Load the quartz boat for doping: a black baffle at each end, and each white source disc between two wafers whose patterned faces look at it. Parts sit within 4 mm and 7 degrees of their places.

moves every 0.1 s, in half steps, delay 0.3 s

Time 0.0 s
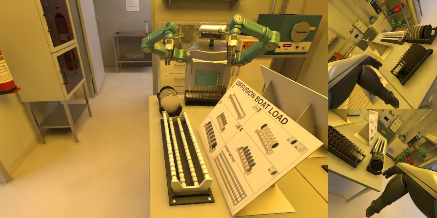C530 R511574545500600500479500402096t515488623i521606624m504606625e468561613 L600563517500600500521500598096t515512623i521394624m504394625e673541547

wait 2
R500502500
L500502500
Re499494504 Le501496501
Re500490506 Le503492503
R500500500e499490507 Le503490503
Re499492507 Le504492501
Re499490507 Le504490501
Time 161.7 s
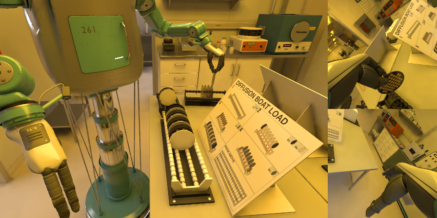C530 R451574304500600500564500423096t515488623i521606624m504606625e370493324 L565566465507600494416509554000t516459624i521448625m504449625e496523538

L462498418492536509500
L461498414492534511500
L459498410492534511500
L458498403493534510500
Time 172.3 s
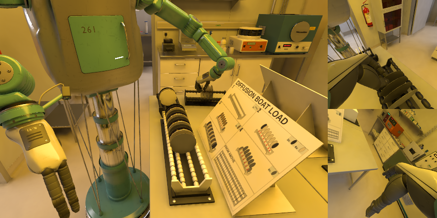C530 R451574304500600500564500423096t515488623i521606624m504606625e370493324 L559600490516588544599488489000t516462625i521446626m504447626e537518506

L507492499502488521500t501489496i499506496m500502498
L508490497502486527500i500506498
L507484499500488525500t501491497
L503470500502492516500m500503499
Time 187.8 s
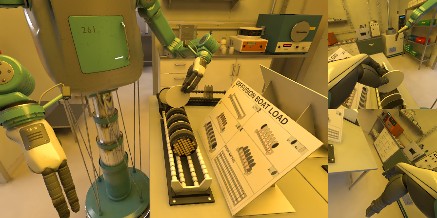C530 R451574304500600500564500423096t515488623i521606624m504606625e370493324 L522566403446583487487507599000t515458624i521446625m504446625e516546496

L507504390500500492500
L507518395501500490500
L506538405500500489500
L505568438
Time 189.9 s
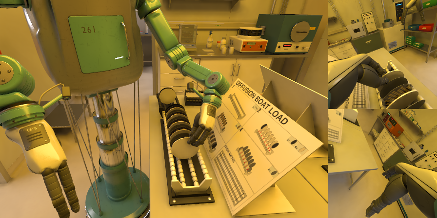C530 R451574304500600500564500423096t515488623i521606624m504606625e370493324 L525597366454589496496503600000t516459624i521446625m504446625e516546455

L500504497516506498500
L500502500507502499500
hold
hold
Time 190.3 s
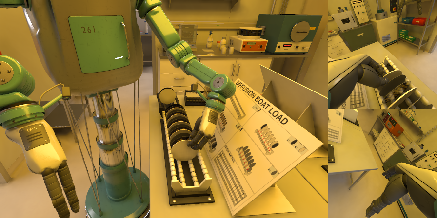C530 R451574304500600500564500423096t515488623i521606624m504606625e370493324 L525599365454588512503488599000t516459624i521446625m504446625e519541446

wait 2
Lt501495499i500503499m500502500
Lt500501500i500501500m500501500
Li500499500m500499500
Lt500501500i500498500m500498500
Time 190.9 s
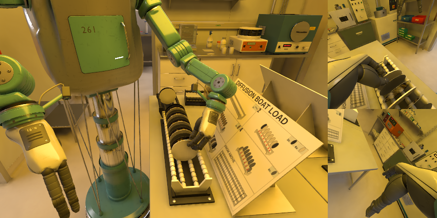C530 R451574304500600500564500423096t515488623i521606624m504606625e370493324 L525599365455588513504487599000t516459624i521446625m504446625e519541445

Lt500501500i500497500m500497500
L500500500t500502500m500497500
Li500498500
Li500501500m500499500
Lt500502500i500501500
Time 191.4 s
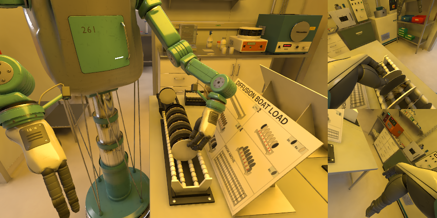C530 R451574304500600500564500423096t515488623i521606624m504606625e370493324 L525599366455588513504487599002t516461625i521444625m504444625e519541445

Lt500502500m500501500
L500500500t500503500
L500500497t500503500
hold
L501500499
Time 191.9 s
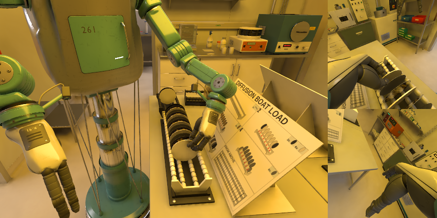C530 R451574304500600500564500423096t515488623i521606624m504606625e370493324 L525599365455588513504487599003t516462624i521444625m504443625e519541445

L504494499
L506486500
L513474504
L523458511500498500500i500499500m500499500
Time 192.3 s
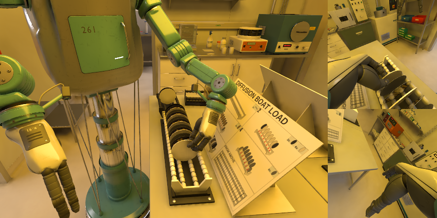C530 R451574304500600500564500423096t515488623i521606624m504606625e370493324 L525598365455588513504487599005t515464624i521444625m504444625e519540445

L529452534500490497500
L528460572500478494500
L522474600500470492500
L520486612501468490500
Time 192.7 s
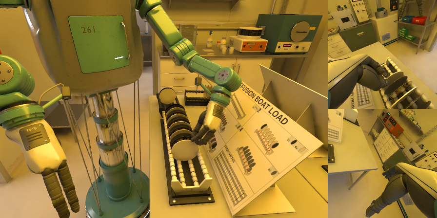C530 R451574304500600500564500423096t515488623i521606624m504606625e370493324 L530590368455589511500487599006t515464624i521443625m504443625e522540450

L517494612503468491500
L517496612504466493500
L520496612506466491500
L522496611504466490500e472486612
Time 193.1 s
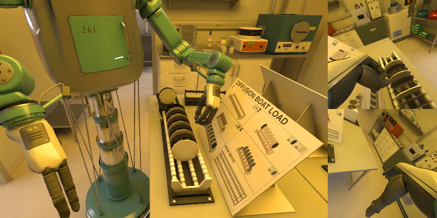C530 R451574304500600500564500423096t515488623i521606624m504606625e370493324 L534586391460592502476488596006t515464624i521443625m504443625e522546479

L525496609506466491500
L527498607508466491500
L531498606508466491500
L531496606508466491500
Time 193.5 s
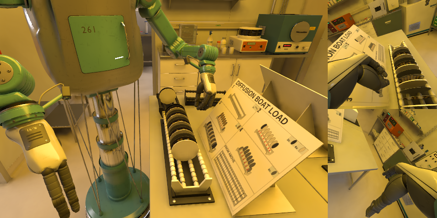C530 R451574304500600500564500423096t515488623i521606624m504606625e370493324 L539585415467594495451487586006t515464624i521443625m504443625e516543504

L534496606508466491500e451476567
L538498604510466493500
L541498601508466494500
L542498600510466493500
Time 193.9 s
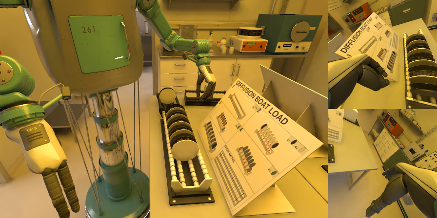C530 R451574304500600500564500423096t515488623i521606624m504606625e370493324 L546585438475597493430487570006t515464624i521443625m504443625e506536522

L545498600511464494500
L549498598513464496500
L552500598513466496500
L553500597511466497500
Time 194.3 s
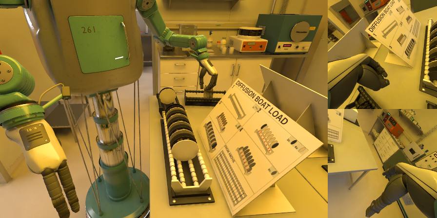C530 R451574304500600500564500423096t515488623i521606624m504606625e370493324 L555584460481598494414487548006t515464624i521443625m504443625e497532531

L556500594511464497500
L559504591511464497500
L550516577511470497500
L536534552507480499500
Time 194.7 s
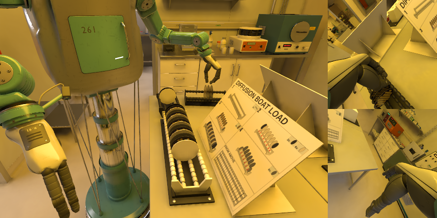C530 R451574304500600500564500423096t515488623i521606624m504606625e370493324 L567583481485599497404486523006t515464624i521443625m504443625e493531533

L520540528504488499500
L507532510
L500520500
hold
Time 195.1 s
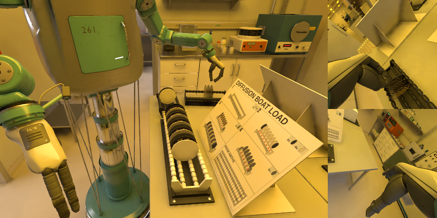C530 R451574304500600500564500423096t515488623i521606624m504606625e370493324 L575589494486599500401486506006t515464624i521443625m504443625e495532531

L500502500
hold
hold
L500510500
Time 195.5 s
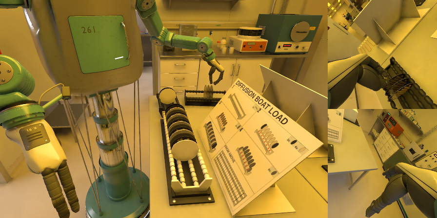C530 R451574304500600500564500423096t515488623i521606624m504606625e370493324 L575592494486599500401486505006t515464624i521443625m504443625e494533531

L501522499
L500528500
L500528500
L500522500
L500516500
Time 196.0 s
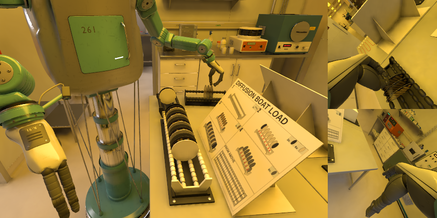C530 R451574304500600500564500423096t515488623i521606624m504606625e370493324 L575596494486599500401486505006t515464624i521443625m504443625e494535529

L500508500
hold
hold
Lt500498500i500502500m500502500
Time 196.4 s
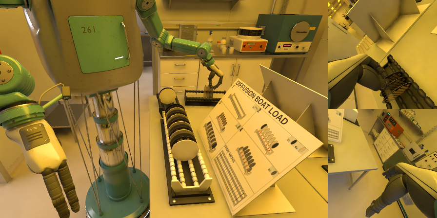C530 R451574304500600500564500423096t515488623i521606624m504606625e370493324 L576599494486599500401486505006t515464624i521443625m504443625e494536528

Lt500496500i500504500m500504500
Lt500496500m500504500
Lt500496500i500504500m500505500
L500500500501500499500t500496500i500504500
L497496500500500489500t500498499i500501499m500500499
L494494500498500476500t500494497i500503498m500500498
